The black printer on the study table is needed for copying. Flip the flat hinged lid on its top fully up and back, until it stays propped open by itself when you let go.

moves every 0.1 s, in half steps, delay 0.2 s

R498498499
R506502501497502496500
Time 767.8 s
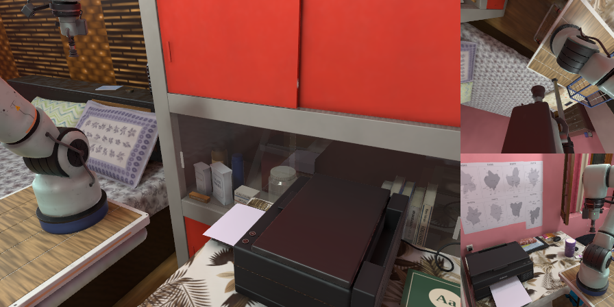C525 R397530477490599506521508403040e371495387

R516508504496504491500
R529516508493508487500
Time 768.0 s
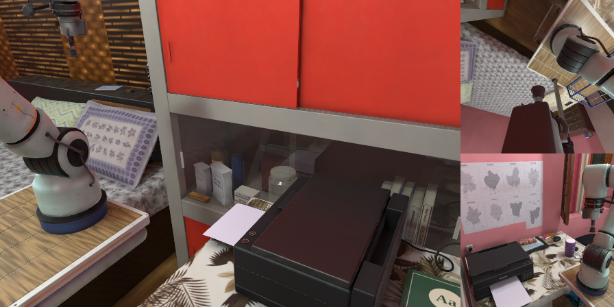C525 R398530477491600505521507402040e371494387

R542522510489512481500
R553526511486512475500
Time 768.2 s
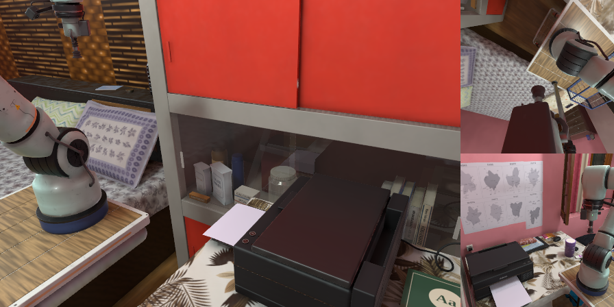C525 R401532478496600503518503402040e371493390

R563526512483512471500
R569526510481512470500
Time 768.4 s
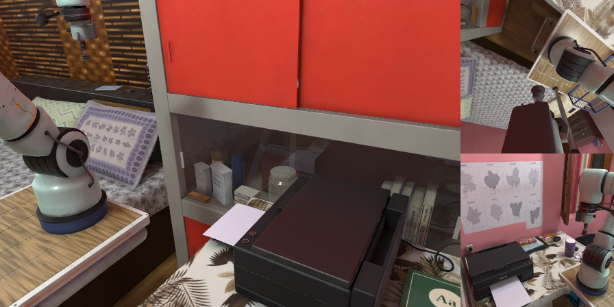C525 R407535479505600497514496401040e370491394

R572526509482512469500
R576526509482510469500
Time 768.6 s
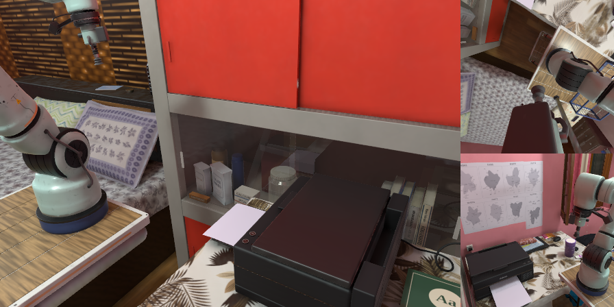C525 R415538481516598489508488401040e370488400

R580526509480508468500
R588528508480508468500
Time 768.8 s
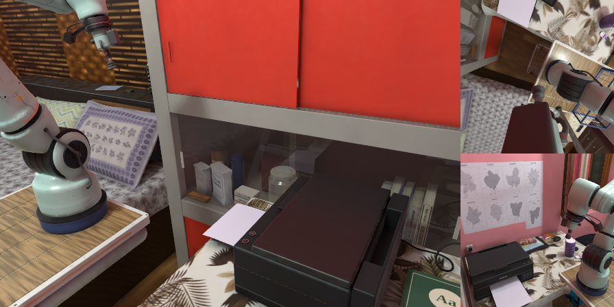C525 R424541482527595481502480402040e370485406

R596530510482506469500
R599532512483504471500
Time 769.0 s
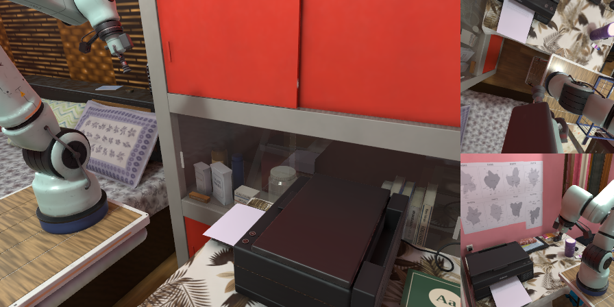C525 R434545483537589473496472404040e372483414

R599536512486502475500
R600538510488502478500
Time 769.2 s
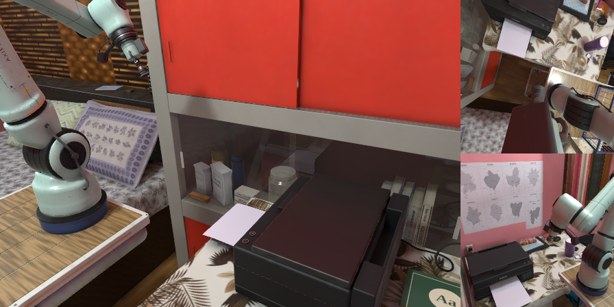C525 R445548484546582466491466406040e375480423

R599542508489500481500
R596546506491498487500
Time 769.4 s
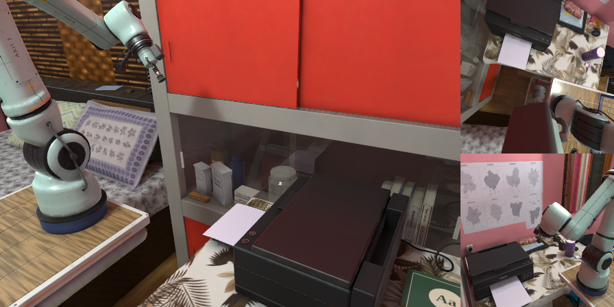C525 R457553485552577462487463408040e381478432

R593550502494498490500
R590556499496496491500
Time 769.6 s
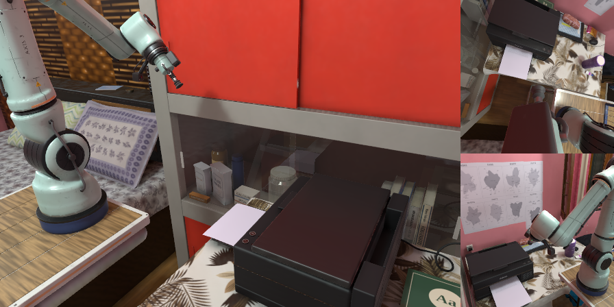C525 R467558486556572459486460410040e387477441

R586562494495496493500
R582568488496494496500
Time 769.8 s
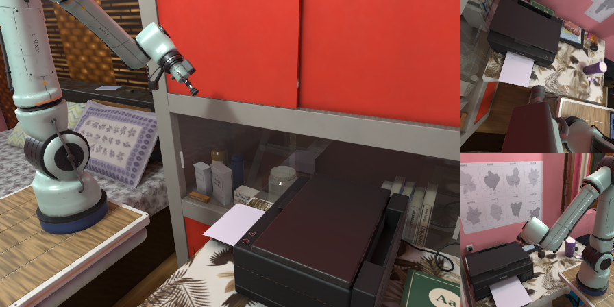C525 R478564486558570458485458410040e394478448

R578574483496492500500
R571576480495492502500
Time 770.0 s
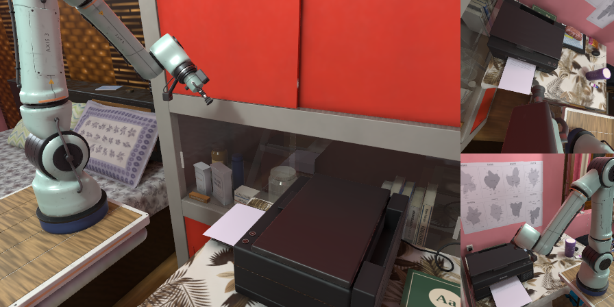C525 R487572485560568458487456411040e402479455

R566580475496492503500
R559584472497490505500
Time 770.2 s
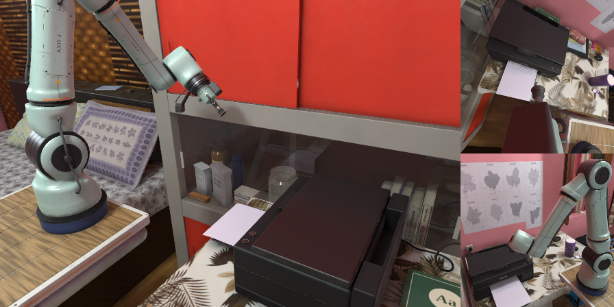C525 R496581483561567458490454412040e411482461

R555586472498488508500
R553586471500486509500
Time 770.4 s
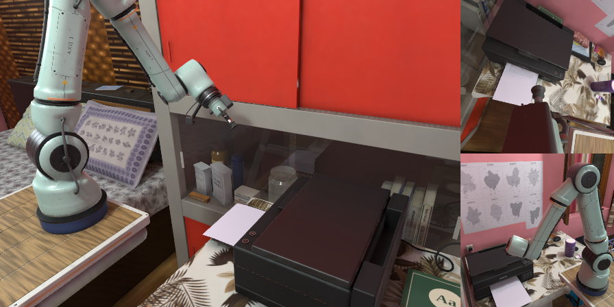C525 R503591480561568459494453412040e420485465

R553586471501484512500
R554586473503482513500
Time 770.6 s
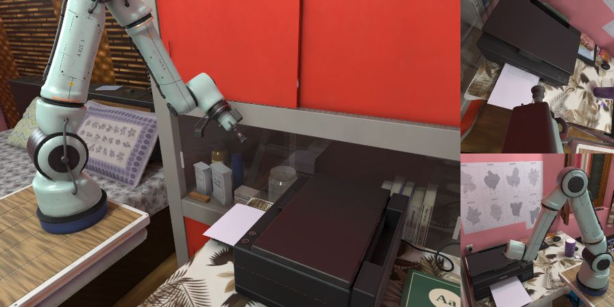C525 R509601477560570462500452412040e429489468

R553586475507482513500
R548580475509482513500
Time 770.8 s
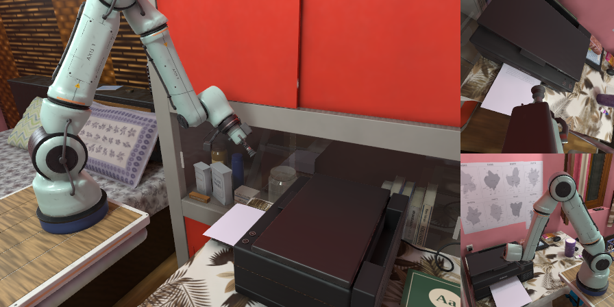C525 R515611474559573466508453412040e439494469

R540572478509482513500
R531558482508486511500
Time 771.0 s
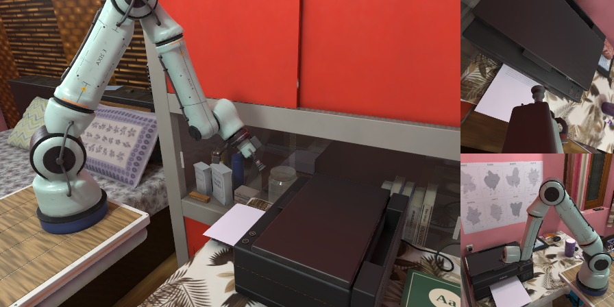C525 R521621471557577472516456412040e448499467

R523542485507490508500
R514528489506492505500
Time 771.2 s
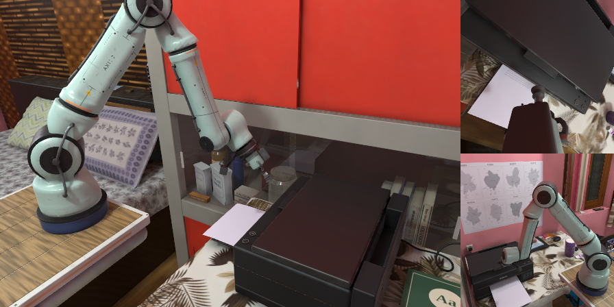C525 R525628469555581477523459411040e455504463

R505514494505496503500
R499504497
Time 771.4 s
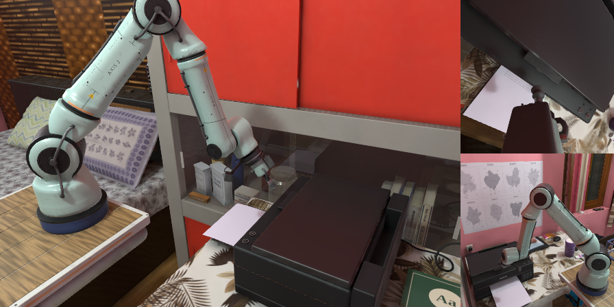C525 R527632468553582481527462411040e459506459

hold
R498496499
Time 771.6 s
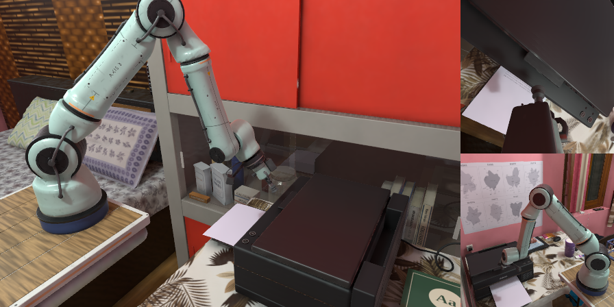C525 R527632467553583482527463411040e460507458

hold
hold
hold
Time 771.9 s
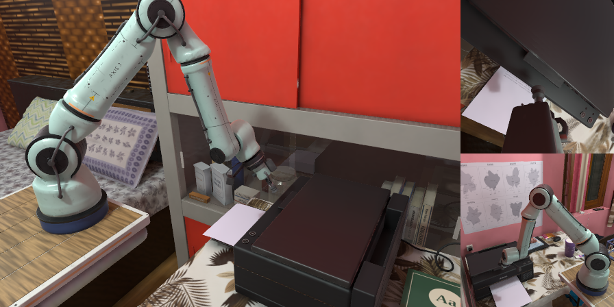C525 R527632467553583482527463411040e460507457

hold
R496494500
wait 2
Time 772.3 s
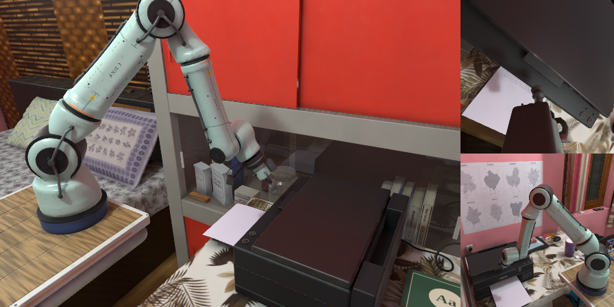C525 R527632467553583482527463411040e460507458

hold
R504510497503498508500
R509522496504498513500
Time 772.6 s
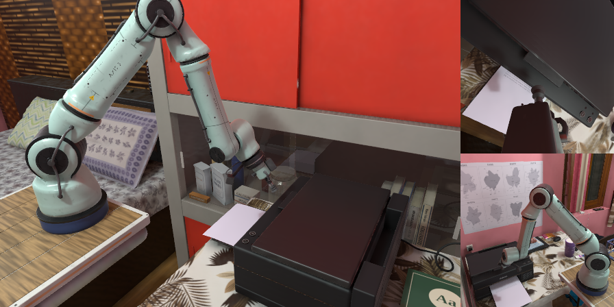C525 R527632467553583482527463411040e460507458

R509532496504500513500
R507538495504500513500
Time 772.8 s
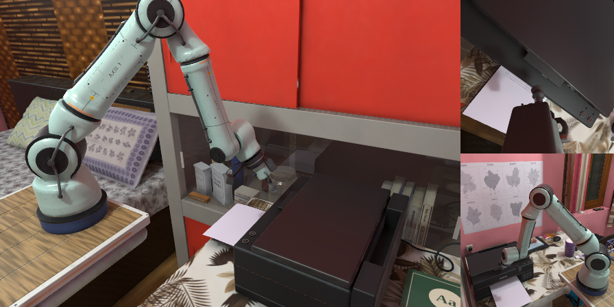C525 R528634467550585483529466411040e462508457

R505534494504500511500e522526505
R508522493502500505500e516520504
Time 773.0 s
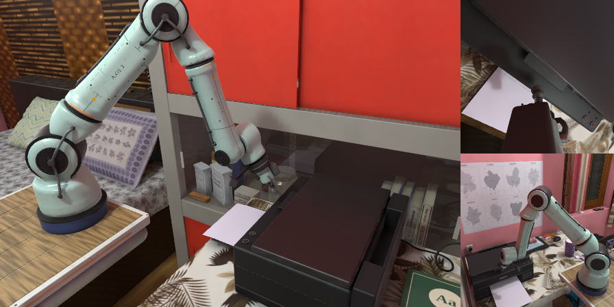C525 R529638467545588485531469410040e465512458

R509510491e512512499
R512504490
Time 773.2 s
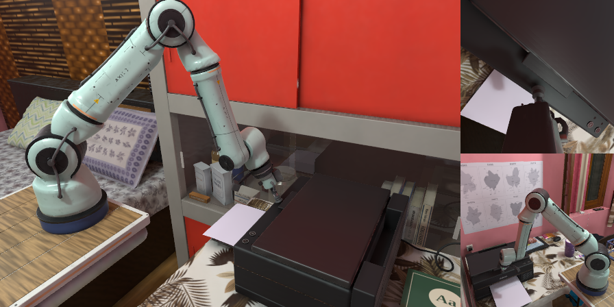C525 R530642466542590486532471410040e466514458

R509500491
R506496492
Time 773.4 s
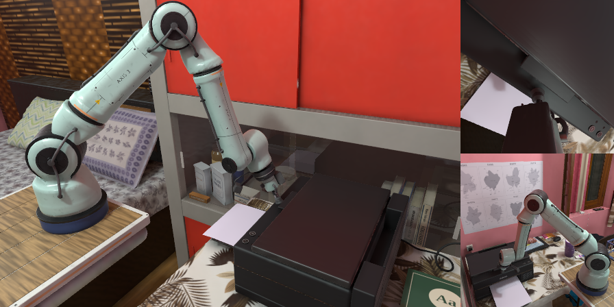C525 R531643465541590486532471410040e467514458

R503490495
R501484498
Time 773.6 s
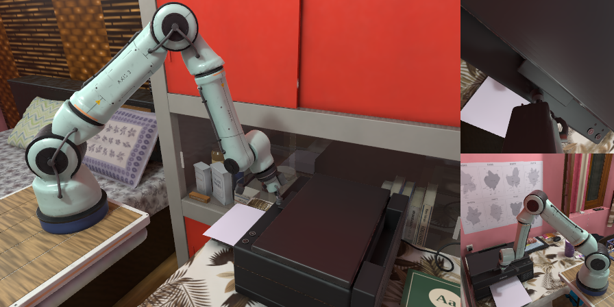C525 R532643464541590486532471410040e467515458

R499480497499500497500
R497478496499500493500
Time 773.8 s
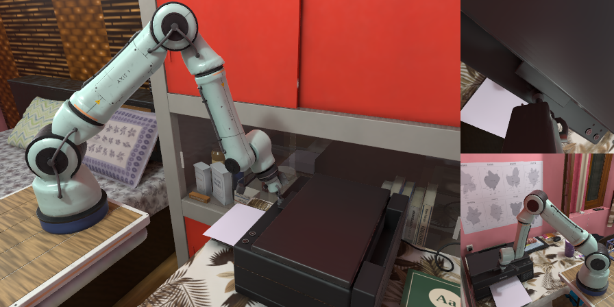C525 R533641464541590486532471410040e466514459

R498468495497500487500
R497456496495500484500
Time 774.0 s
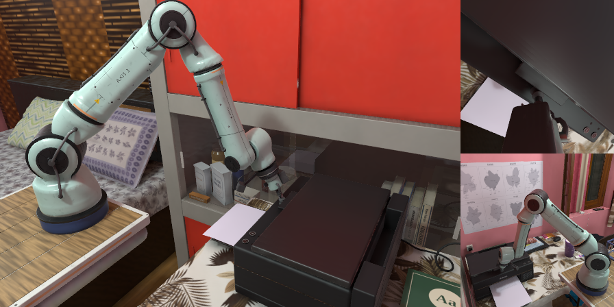C525 R533640464542589486532470410040e466513457

R502448496491500478500
R507442495491500473500e476474495
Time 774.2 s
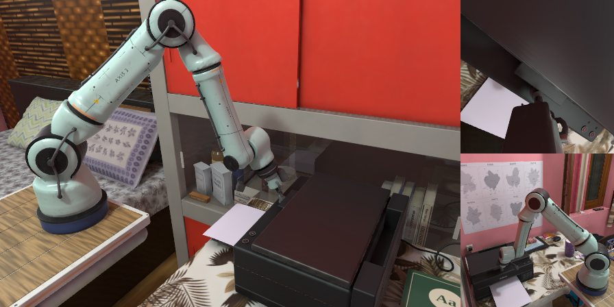C525 R533637463547587484530468410040e464510456

R512432490493500474500e470470496
R518424487492500476500
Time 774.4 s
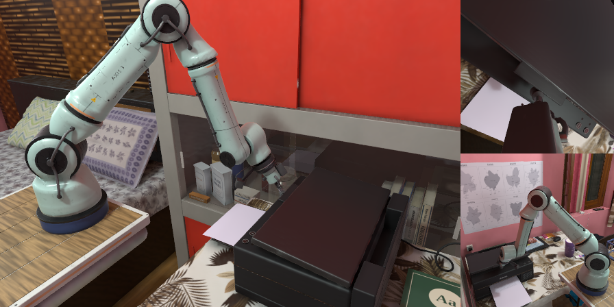C525 R534631463555582481527462412040e461507455

R525418481494500481500
R531414478496500487500
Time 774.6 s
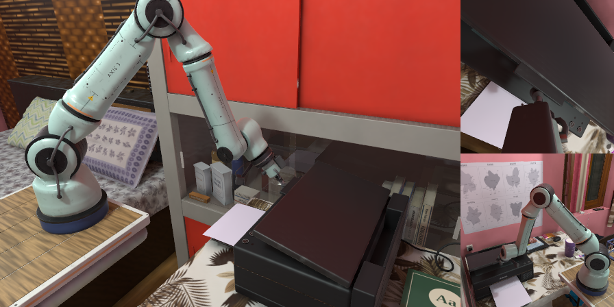C525 R536624462562575479523457413040e457504455

R539412471498500490500
R546414467498500495500
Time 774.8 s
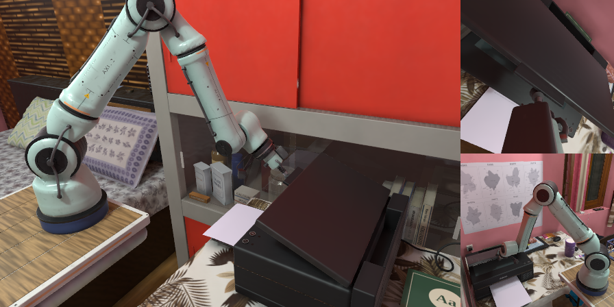C525 R539615460567571478520453414040e453500454

R553418462497500496500
R558424460499500497500e485490508
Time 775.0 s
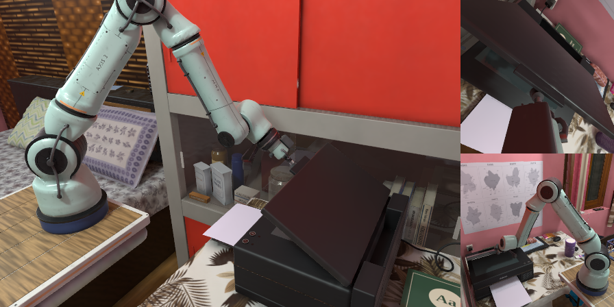C525 R544605457569569477519452414040e450497453

R563432456
R565440455499500497500
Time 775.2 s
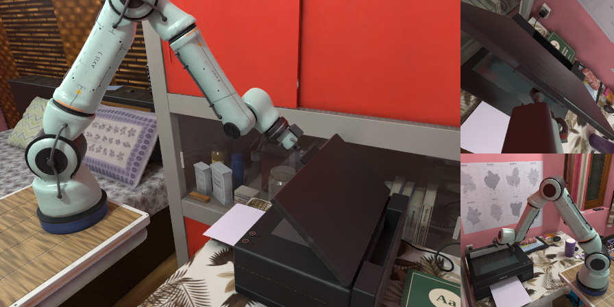C525 R550597452570568476519451415040e448496453

R565448455
R565458455
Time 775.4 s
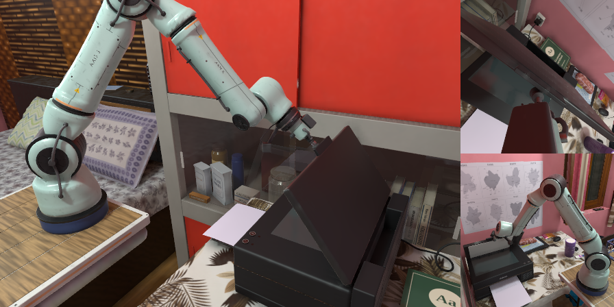C525 R557590448570568477518451415040e448497454

R561468459499500497500
R555474463
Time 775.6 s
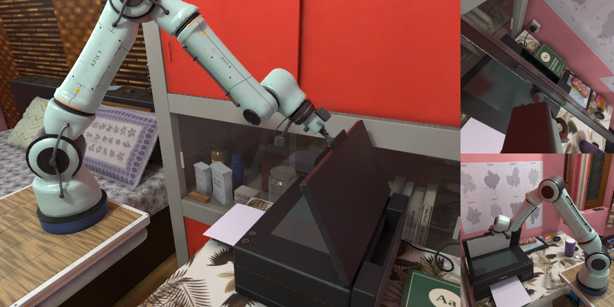C525 R565584442570567476518451415040e451499457

R546482467
R538488474
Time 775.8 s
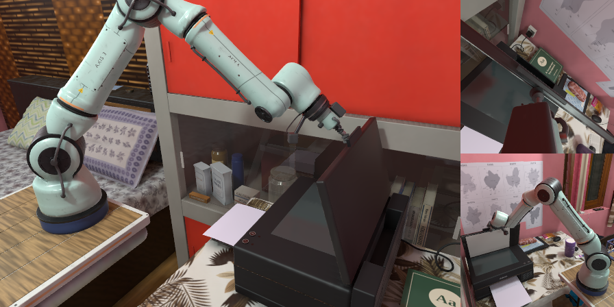C525 R572582438571566476518451415040e455502460

R530490477e522520500
R522492482e519514489
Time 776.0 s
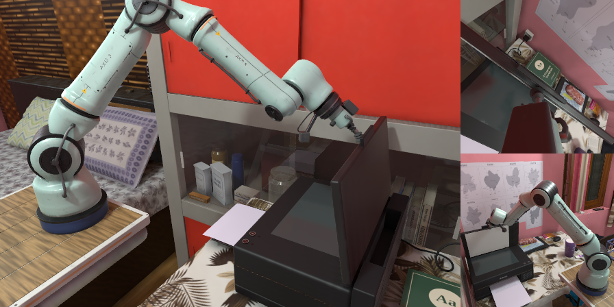C525 R577580435571566476518450415040e458506463

R514494485e513510496
R508496493501500498500e507508499
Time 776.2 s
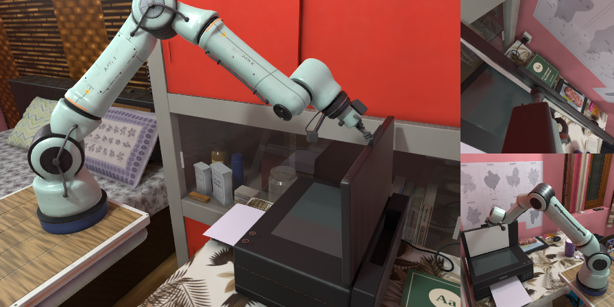C525 R580579432571566476518450415040e460508461

hold
R499496497
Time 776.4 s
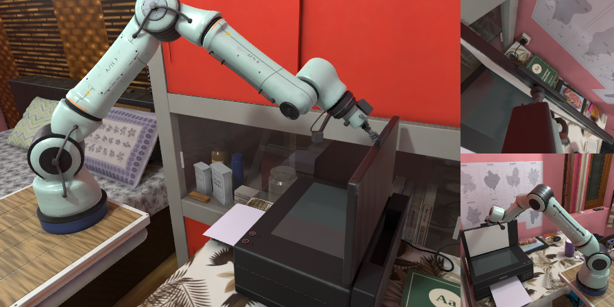C525 R582579431571566476518450415040e461508461

hold
hold
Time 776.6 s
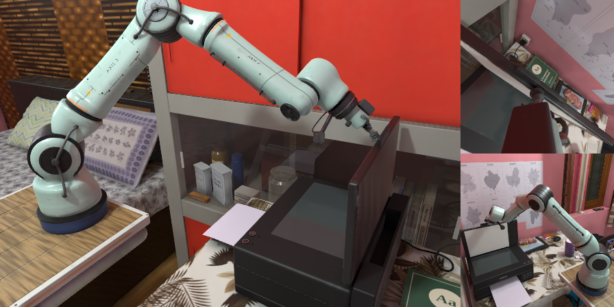C525 R582579431571566476517451415040e461508461

R486492506
R473484513
R456476525
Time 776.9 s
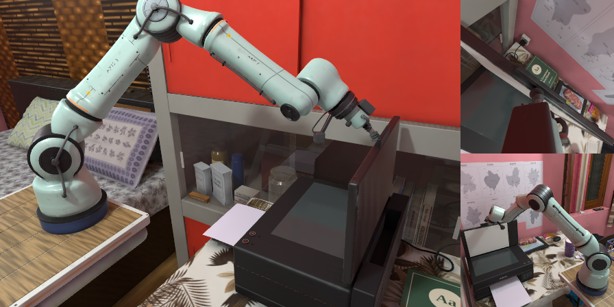C525 R582579431571566476517451415040e460508461

R442466536
R430460545
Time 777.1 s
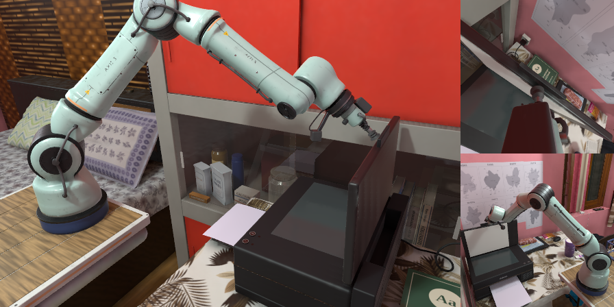C525 R579577433571566476517451415040e456504463

R425458547
R429460543
